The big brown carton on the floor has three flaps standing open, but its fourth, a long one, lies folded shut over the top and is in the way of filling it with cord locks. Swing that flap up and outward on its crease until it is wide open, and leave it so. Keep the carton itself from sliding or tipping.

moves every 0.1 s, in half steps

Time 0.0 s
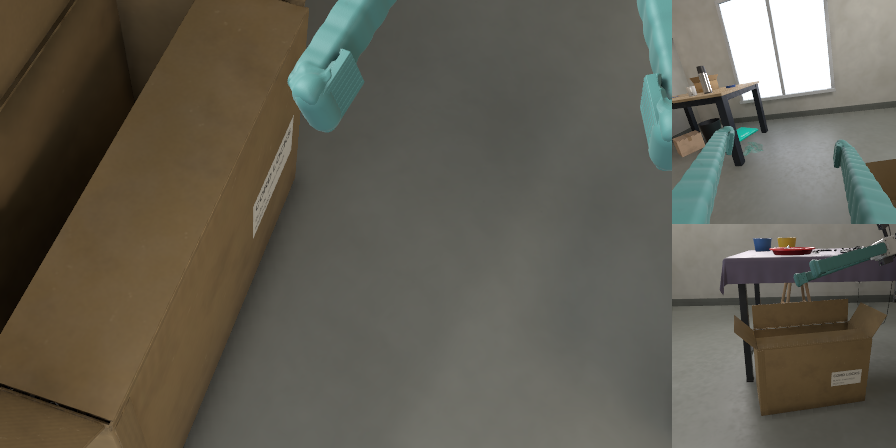C558 R529600330477525406409529529190e614463406

hold
R492514509506500501500
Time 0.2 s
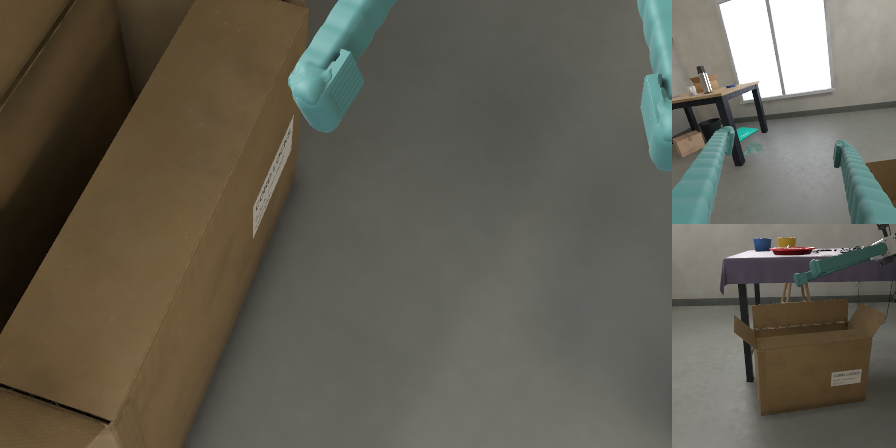C558 R529600330477525406409529530190e614463406

R482536519513500504500
R468558533523498506500
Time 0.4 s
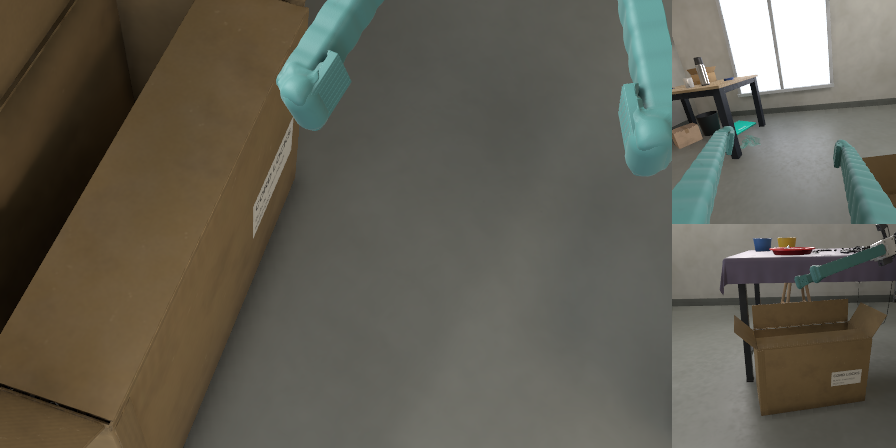C558 R526605332477530407408525531190e614464406

R458576543533498508500
R452584550539500509500
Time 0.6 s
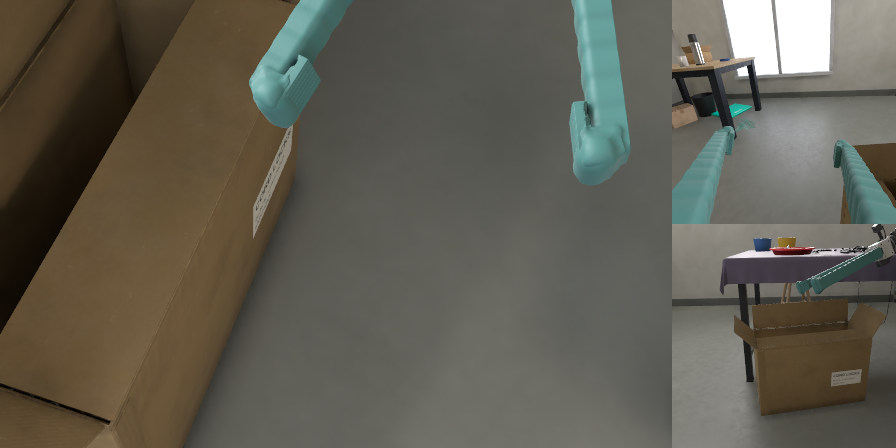C558 R521613337478540411407518532190e613464406

R452586552539502509500
R450586554539502509500
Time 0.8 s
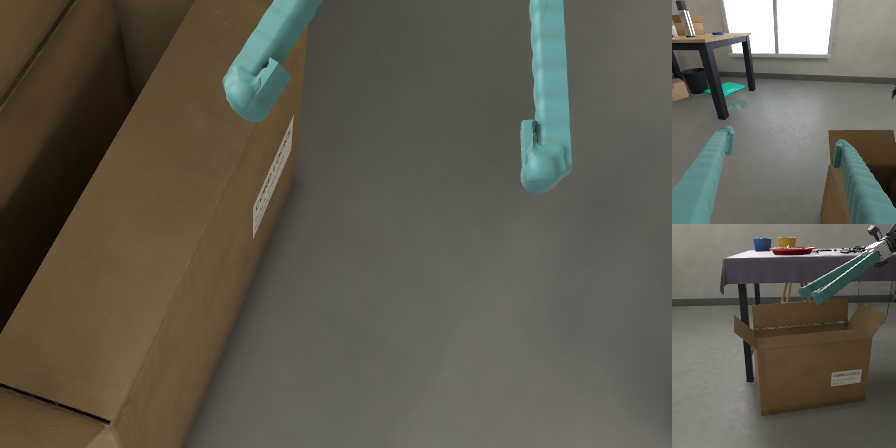C558 R516623343476551417407511534190e613465406

R447584556541500509500
R445580555541500509500
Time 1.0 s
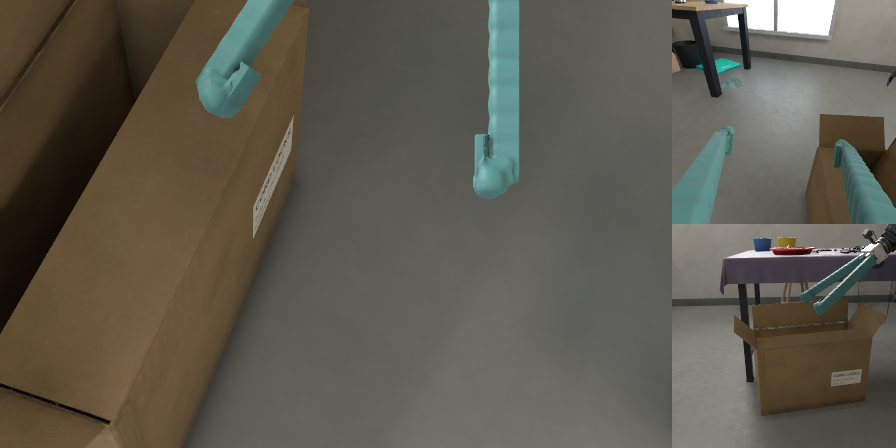C558 R510632349475560424406503534190e611465404

R445578557541502509500
R445578557543502510500
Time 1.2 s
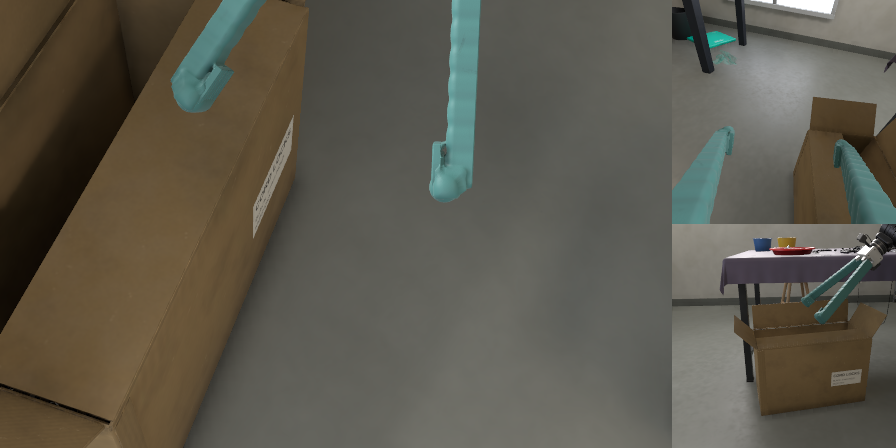C558 R505640355473569433406496533190e610466402

R443576557543502512500
R439576556541502511500
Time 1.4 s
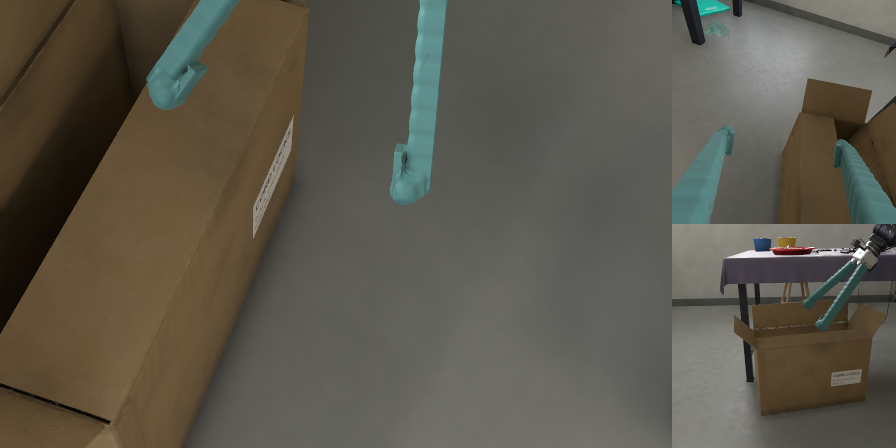C558 R498648361471577443406487532190e608467400

R439574558541502509500
R437572558541502509500
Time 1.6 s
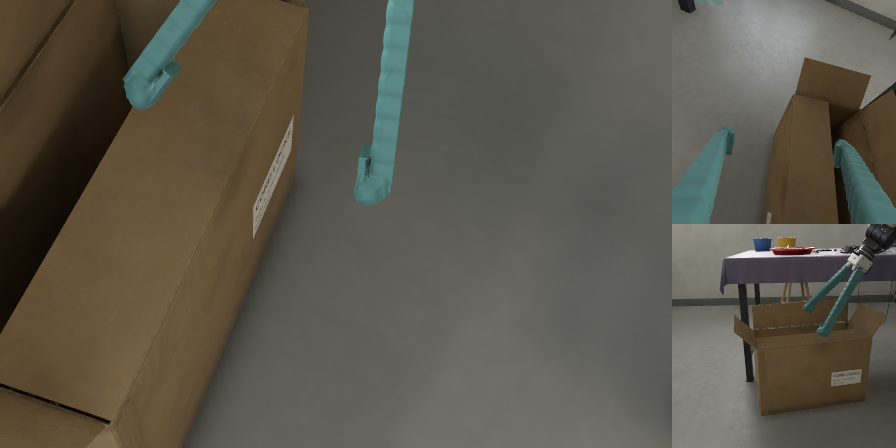C558 R492656367468583454406481529190e605469397

R437570558541502511500
R438566550539500511500
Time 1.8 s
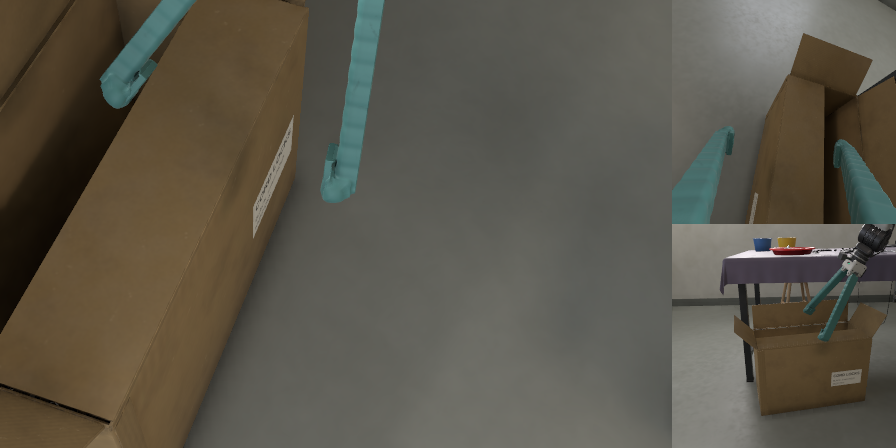C558 R485664373466587464407474526190e602472394

R441556544537500511500
R449546534531502508500
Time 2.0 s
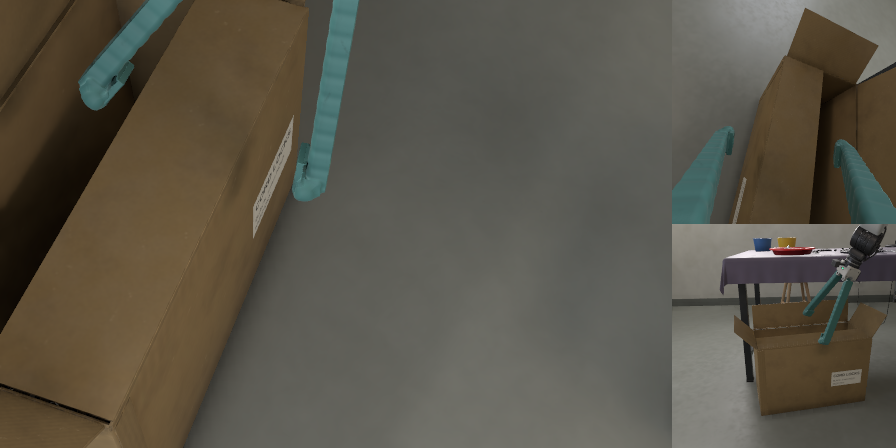C558 R479670378463589474408468521190e598475390

R461534524523502506500
R476520510515502505500
